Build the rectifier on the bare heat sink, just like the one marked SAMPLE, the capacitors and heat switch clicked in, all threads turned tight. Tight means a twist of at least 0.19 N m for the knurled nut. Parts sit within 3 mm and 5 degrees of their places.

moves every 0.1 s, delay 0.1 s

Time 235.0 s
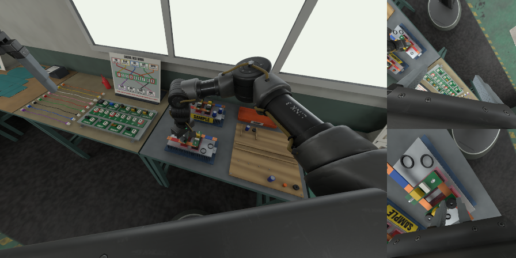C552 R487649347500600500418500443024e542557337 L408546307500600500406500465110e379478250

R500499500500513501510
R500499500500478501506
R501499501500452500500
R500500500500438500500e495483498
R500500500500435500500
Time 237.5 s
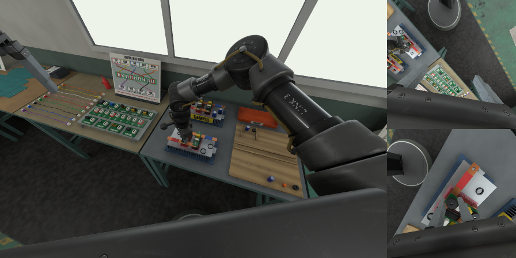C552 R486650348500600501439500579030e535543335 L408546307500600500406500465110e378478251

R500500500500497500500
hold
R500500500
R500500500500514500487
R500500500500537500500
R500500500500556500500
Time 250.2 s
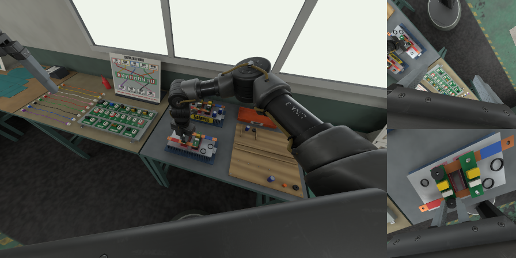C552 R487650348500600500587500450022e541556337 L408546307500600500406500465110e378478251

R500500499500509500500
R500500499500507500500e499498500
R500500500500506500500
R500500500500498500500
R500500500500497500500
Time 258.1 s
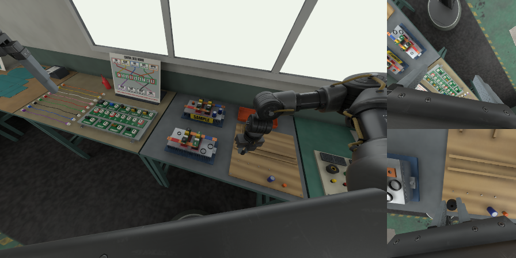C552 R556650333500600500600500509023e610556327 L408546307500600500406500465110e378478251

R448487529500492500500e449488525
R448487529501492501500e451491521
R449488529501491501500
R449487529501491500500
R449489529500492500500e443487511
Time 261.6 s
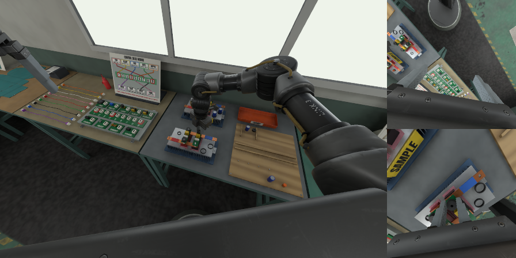C552 R508650360500600500558500418023e559556340 L408546307500600500406500465110e378478251

R499500500500478500507
R498500501500452500500
R498500501500438500500
R498499501500435500500e492483500
R498500500500435500500
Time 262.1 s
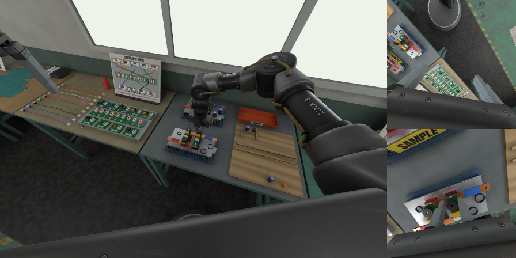C552 R508650361500600500598500478030e557552340 L408546307500600500406500465110e378478251

R498499500500439500500
R499500500500459500500
R499500500500487500487
R501500500500522500500
R502500500500548501500e507509501 Le500500499
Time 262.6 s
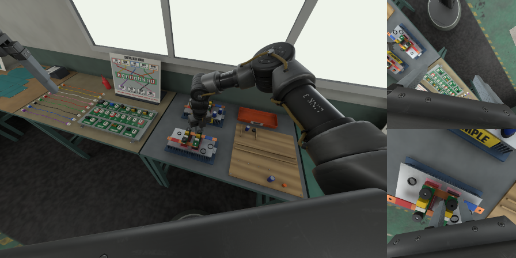C552 R507650361501600500597499525025e555549340 L408546307500600500406500465110e378478251

R503500500500563501500
R503500499500565500500
R502500498500566500500
R502500498500561500500
R501500499500540500500
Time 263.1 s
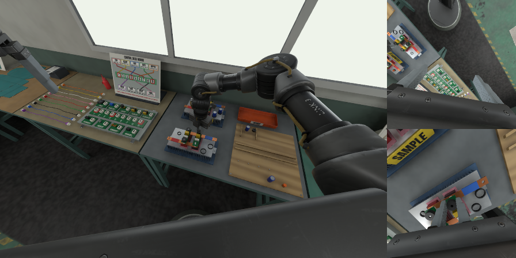C552 R508650360500600500567500426022e559556340 L408546307500600500406500465110e378478250

R500500499500513500510
R499500500500478500507
R498500501500452500500e493486501
R498500501500438500500
R498499501500435500500
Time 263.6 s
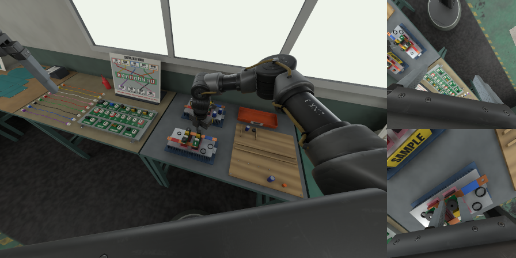C552 R508650361500600500590500457029e557553340 L408546307500600500406500465110e378478250

R498500500500434500500
R498500500500439500500
R499500500500460500500
R499499500500487500487
R501500500500522500500e503503501
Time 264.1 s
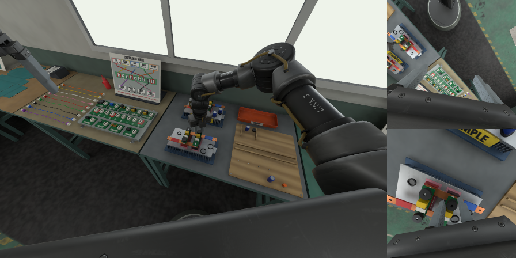C552 R507650361501600500594499534026e554548340 L408546307500600500406500465110e378478251

R502500500500548501500
R502500500500562501500
R502500499500565500500
R502500499500565500500e507514500
R502500498500560500504
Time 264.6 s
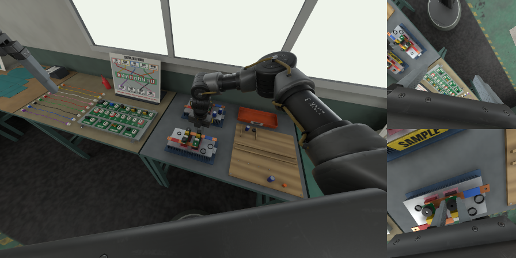C552 R508650361500600500581500442024e558555340 L408546307500600500406500465110e378478250

R501500499500540500500
R500500499500513500510
R499500500500479500506
R499500501500452500500
R498500501500438500500e492484501
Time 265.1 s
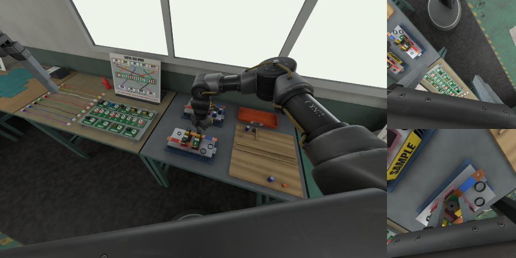C552 R508650361500600500579500439029e558555340 L408546307500600500406500465110e378478251

R498500501500436500500
R498499500500436500500
R498499500500439500500
R499499500500460500500
R499500500500487500487
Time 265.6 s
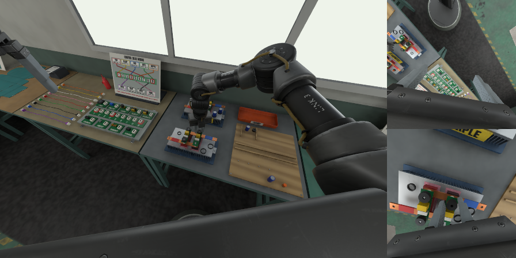C552 R507650361500600500594499533030e555548340 L408546307500600500406500465110e378478251

R501500500500522500500
R502500500500548500500e507511502
R503500500500561500500
R502500499500565501500
R502500499500565500500e509515499
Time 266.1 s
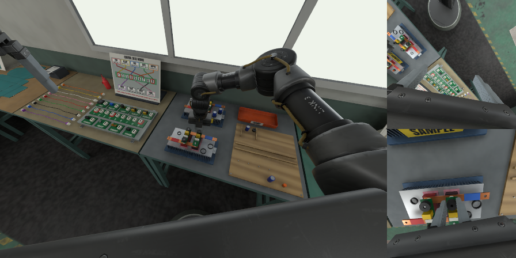C552 R508650361500600500592500461022e558553340 L408546307500600500406500465110e378478250

R502500498500561500500
R501500499500540500500
R501500500500513500510
R500500500500478500507
R499500501500452500500e494485500
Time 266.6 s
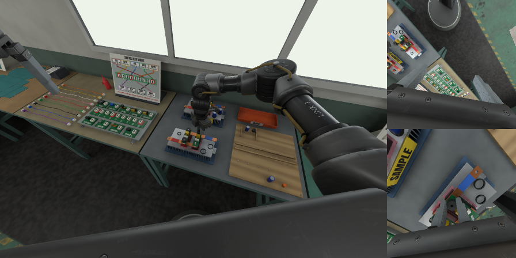C552 R508650361500600500565500424022e559557340 L408547307500600500406500465110e378479251

R498500501500439500500
R498500501500436500500
R497500500500435500500
R497501500500439500500
R498500500500460500500
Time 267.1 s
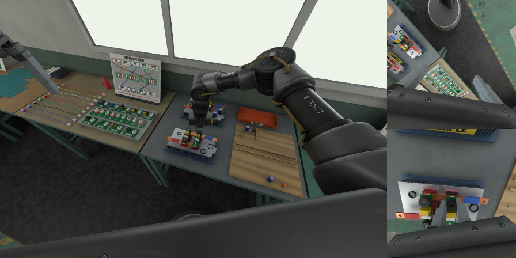C552 R507651361500600500598500521029e555549340 L408546307500600500406500465110e378478251

R500499500500487500488
R501500500500522500500
R502500500500548500500e507510501 Le500501500
R502500499500562500500
R502500499500566500500
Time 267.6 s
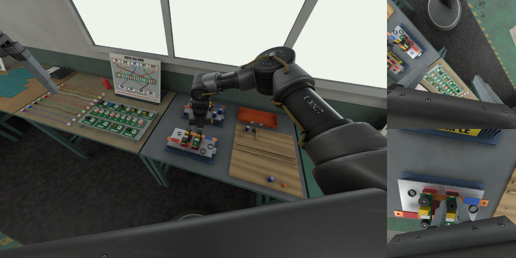C552 R507650361500600500599500483024e556552340 L408546307500600500406500465110e378478251

R502500498500566500500
R502500498500560500500e507514500
R501500498500540500500
R500500499500513500510
R499500500500479500506
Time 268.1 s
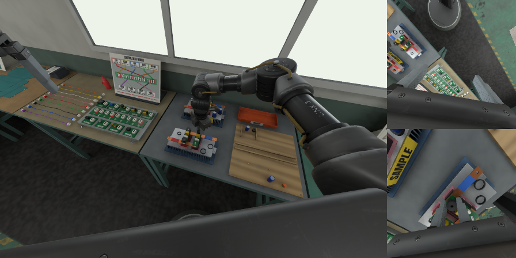C552 R508650360500600500557500418024e559557340 L408546307500600500406500465110e378478251

R498500501500452500500
R498500501500437500500e492484500
R498500501500435500500
R498499500500435500500
R498499500500439500500
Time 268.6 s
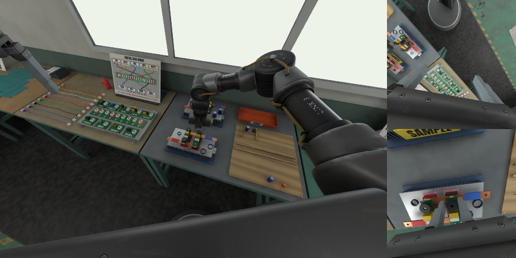C552 R507651361501600500600499501030e556551340 L408547307500600500406500465110e378479251

R499499500500461500500
R499500500500484501500
hold
R501500500500500500500
hold
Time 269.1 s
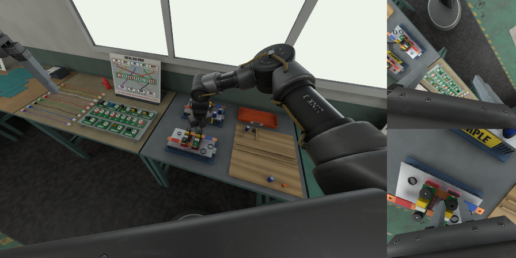C552 R507651361500600500593500536030e555549340 L408546307500600500406500465110e378479251

R500500500500514500487
R501500500500537500500e504506501
R503500500500556500500
R502500500500563500500
R502500499500565500500
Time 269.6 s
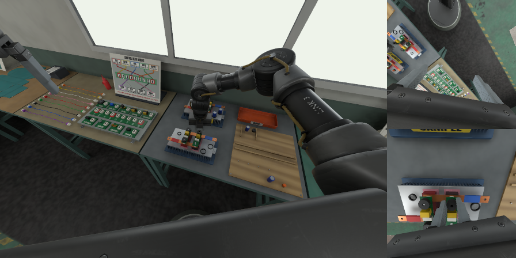C552 R508651361500600500596500472023e557553340 L408547307500600500406500465110e378479251

R502500499500566500500
R502500499500551500500
R501500499500528500500
R500500500500495500510e499495500
R499500501500464500507
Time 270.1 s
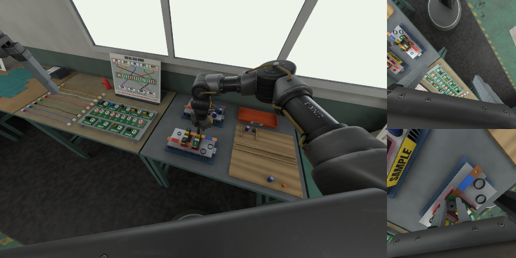C552 R508651361500600500560500420026e560557340 L408546307500600500406500465110e378479251

R498500501500443500500
R498499501500436500500
R498499500500435500500
R497500499500436500500e489482499
R498500500500448500500
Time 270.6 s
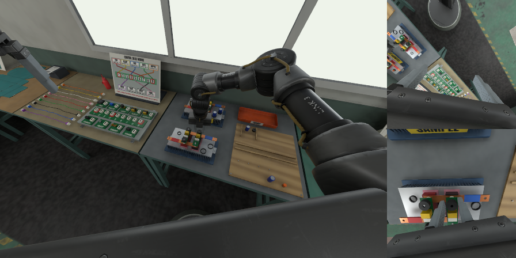C552 R507650361500600500599500512029e555549340 L408546307500600500406500465110e378478251

R499499500500472500500
R500499500500505501487
R502500500500537501500
R504501500500557500500
R503501500500564500500
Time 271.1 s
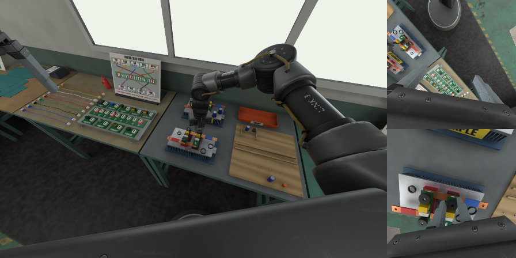C552 R507650361500600500600500494024e556550340 L408546307500600500406500465110e378478251

R502501499500566500500
R502501498500566500500e507514500
R502501498500552500500
R501501499500528500504
R500501500500495500510
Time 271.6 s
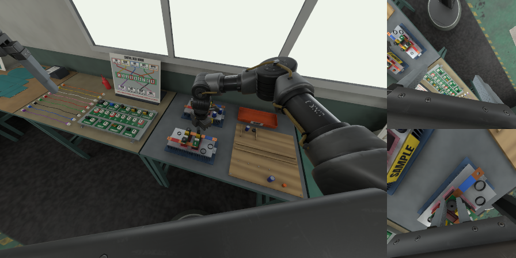C552 R508650360500600500556500417024e560557340 L408546307500600500406500465110e378478251

R499501501500464500506
R498500501500443500500
R498499501500436500500
R497499500500435500500
R497500500500435500500e489483499
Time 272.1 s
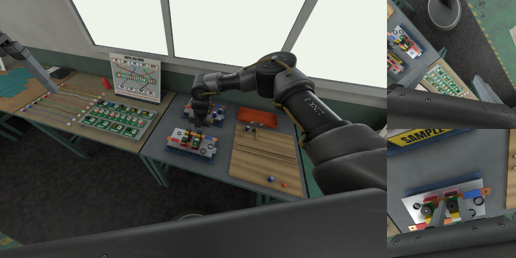C552 R507650361500600500599500490030e557552340 L408546307500600500406500465110e378478251

R498500500500449500500
R500499500500472500500
R501500500500504500487
R501500500500536500500
R502500500500557500500
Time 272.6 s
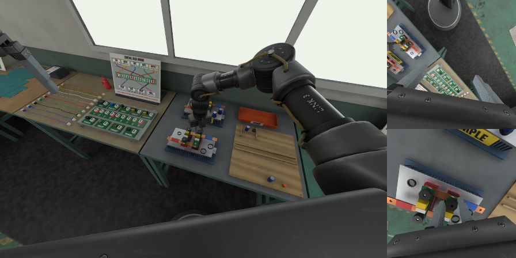C552 R507650361500600500599500516023e555550340 L408546307500600500406500465110e378478251

R502500499500564500500
R502500499500565500500e508514500
R502500499500565500500
R502500499500552500500
R501500499500529500500
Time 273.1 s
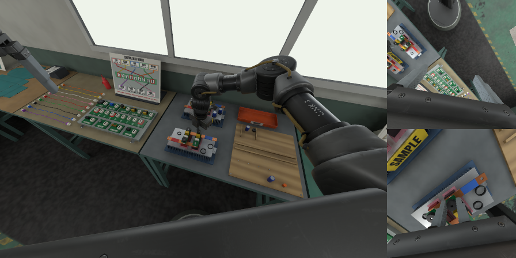C552 R508650360500600500562500421022e559557340 L408546307500600500406500465110e378478251

R500500500500495500510
R499500501500464500507
R498500501500443500500e493484499
R498500501500436500500
R498499501500435500500
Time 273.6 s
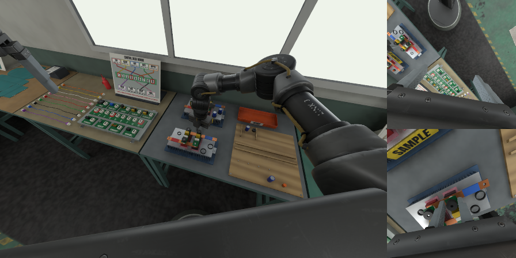C552 R508650361501600500595499468029e557553340 L408546307500600500406500465110e378478251

R497500500500435500500
R498500500500448501500
R499500499500472501500
R500500499500505500487
R502500500500537500500
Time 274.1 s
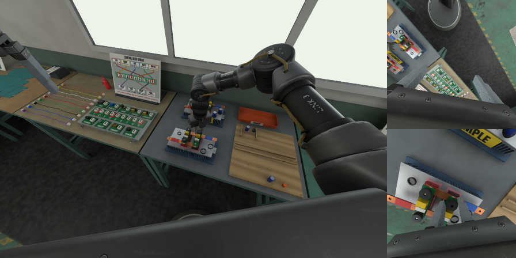C552 R507650361500600500595500531029e555549340 L408546307500600500406500465110e378478251

R503500500500557500500e508513502
R502500500500564500500
R502500499500566500500
R502500499500565500500e507515500
R502500499500552500504
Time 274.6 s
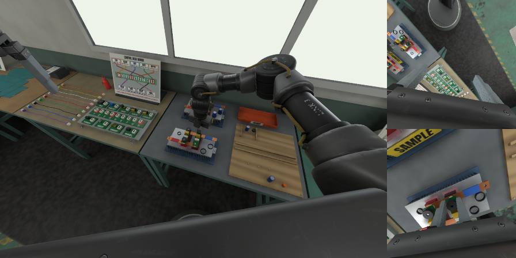C552 R508650361500600500574500433024e559556340 L408546307500600500406500465110e378478251

R501500499500527500500
R500500500500495500510
R499500501500464500506
R498500501500444500500e493486500
R498500501500436500500
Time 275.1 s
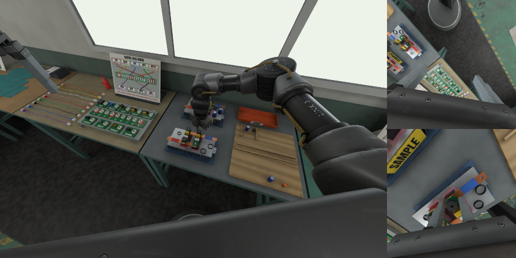C552 R508651361500600500585500447030e558555340 L408546307500600500406500465110e378478251

R497499500500435500500
R497500499500435500500
R498499500500448501500e493484499
R500500500500472500500
R500499500500505500487
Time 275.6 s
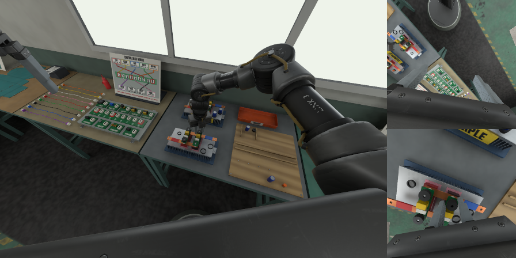C552 R507650361500600500594500535030e554547340 L408546307500600500406500465110e378478251

R501500500500537500500
R503500500500557501500
R502500500500564501500
R502500499500565500500
R502500499500565500500
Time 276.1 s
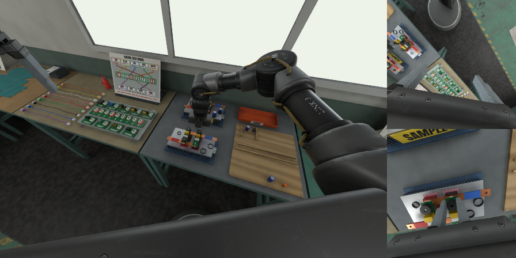C552 R508650361500600500587500451022e558554340 L408546307500600500406500465110e378478250

R502500499500552500500
R501500499500528500500
R500500500500495500510e499497500
R499500501500464500507e495488500
R498500501500444500500
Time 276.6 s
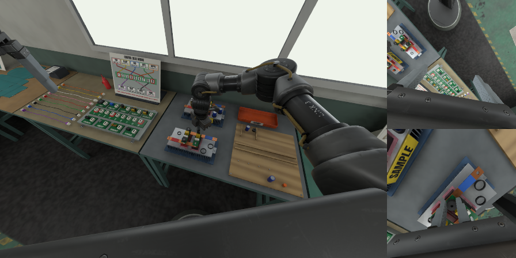C552 R508650361500600500572500431032e559556340 L408546307500600500406500465110e378478251

R498500501500436500500
R498500501500435500500
R497500500500436500500
R498499500500449500500e491485499
R499500499500473500500
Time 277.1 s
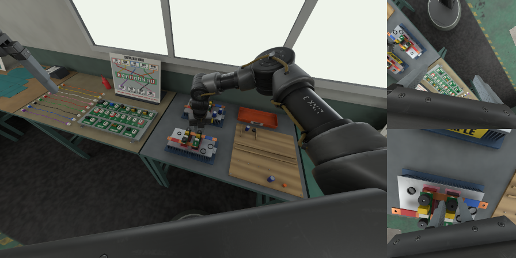C552 R507651361501600500596499529029e555549340 L408546307500600500406500465110e378478251

hold
hold
hold
R501500500500525500488
R502500500500550500500
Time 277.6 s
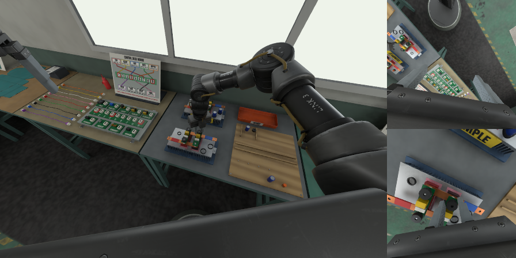C552 R507650361500600500597500526029e555549340 L408546307500600500406500465110e378478251

R503500500500563500500
R502500499500564501500
R502500499500564501500
R502500498500562500500e506512500
R501500499500541500500
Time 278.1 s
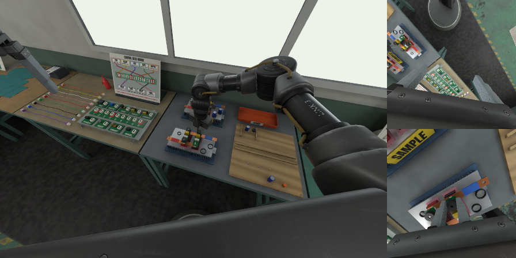C552 R508650361500600500568500426022e559557340 L408546307500600500406500465110e378478251

R500500499500513500510
R499500500500478500507
R498500501500452500500
R498500501500438500500
R498500501500436500500
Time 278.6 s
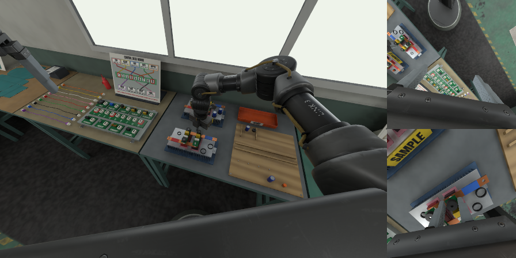C552 R508651361500600500590500457029e558554340 L408546307500600500406500465110e378478251

R498499500500435500500e491483500
R498499499500439500500
R499499500500460500500
R500500500500487500487
R501500500500522500500
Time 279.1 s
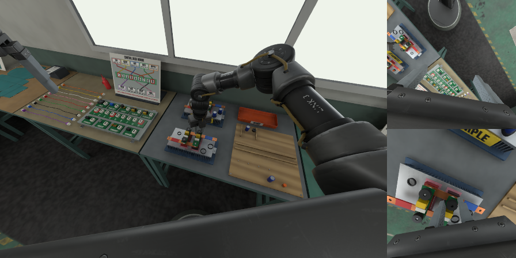C552 R507650361500600500594500534029e555549340 L408546307500600500406500465110e378478251

R502500500500548500500
R502501500500562500500e507514501
R502501499500565500500
R502501499500566500500
R502501498500562500504e506510500
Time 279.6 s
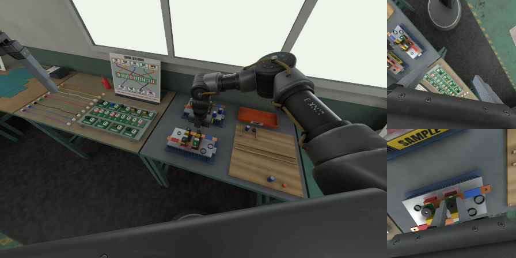C552 R508650361500600500582500442024e558555340 L408546307500600500406500465110e378478251

R501501499500541500500
R501501500500513500510
R500501500500479500506
R499500501500452500500
R497499501500437500500
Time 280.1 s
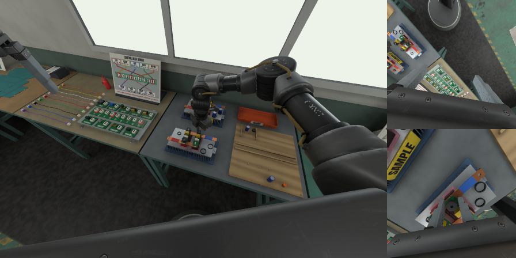C552 R508651361500600500579499439030e558555340 L408546307500600500406500465110e378478251

R497499501500436500500e490482501
R497499500500436500500
R498499500500439500500
R499499500500460501500
R500500500500487501487
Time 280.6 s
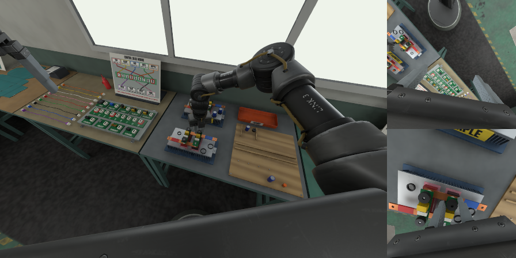C552 R507650361500600500594500533030e554547340 L408546307500600500406500465110e378478251

R502500501500522500500
R502500500500548500500
R502500499500562500500
R502500499500565500500e507514502
R502500498500566500500
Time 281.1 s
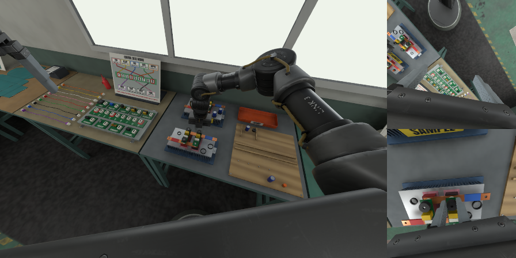C552 R508650361500600500592500461022e557553340 L408546307500600500406500465110e378478250

R502500498500560500500
R501500499500540500500
R500500499500513500510
R499500500500479500507
R498500501500452500500e493486500
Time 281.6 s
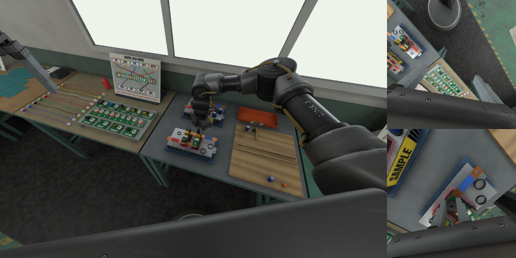C552 R508650361500600500565500424026e559556340 L408546307500600500406500465110e378478251

R498500501500438500500
R498500501500435500500
R498500500500436500500
R498500500500439500500
R499499500500459500500
